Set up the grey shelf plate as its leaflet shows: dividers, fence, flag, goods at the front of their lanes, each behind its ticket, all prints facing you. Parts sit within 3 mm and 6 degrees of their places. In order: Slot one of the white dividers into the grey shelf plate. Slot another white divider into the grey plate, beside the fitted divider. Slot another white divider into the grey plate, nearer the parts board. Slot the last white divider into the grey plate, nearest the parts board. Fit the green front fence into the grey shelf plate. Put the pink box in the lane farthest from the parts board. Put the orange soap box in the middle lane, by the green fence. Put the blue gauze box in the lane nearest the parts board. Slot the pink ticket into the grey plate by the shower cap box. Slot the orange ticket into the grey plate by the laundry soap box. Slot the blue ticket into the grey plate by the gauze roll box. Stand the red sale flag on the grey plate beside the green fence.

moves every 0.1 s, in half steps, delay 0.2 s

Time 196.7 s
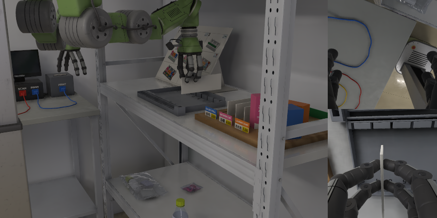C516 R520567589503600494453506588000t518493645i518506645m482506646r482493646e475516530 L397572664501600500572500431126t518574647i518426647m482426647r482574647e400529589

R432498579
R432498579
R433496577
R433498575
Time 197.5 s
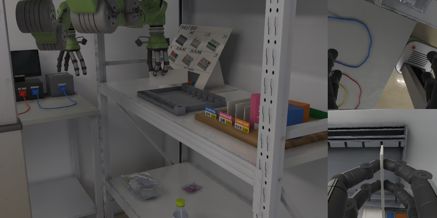C516 R493568622503600494453507588000t518493645i518506645m482506646r482493646e468505551 L397572664501600500572500431126t518574647i518426647m482426647r482574647e400529589

R496518501
hold
R501500496
hold
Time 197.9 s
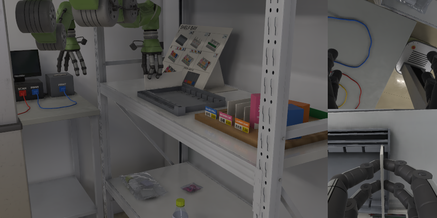C516 R489572627503600495453506588000t518493645i518506645m482506646r482493646e466504556 L397572664501600500572500431126t518574647i518426647m482426647r482574647e400529588

hold
R503498496504500501500
R505500495508500503500
R505502495
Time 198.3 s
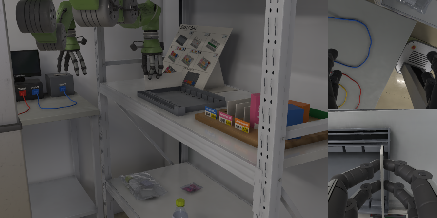C516 R489572627503600495453506588000t518493645i518506645m482506646r482493646e466505555 L397572664501600500572499431126t518574647i518426647m482426647r482574647e400529589

R505502495506500503500
R503502496
R501506496
R498508498
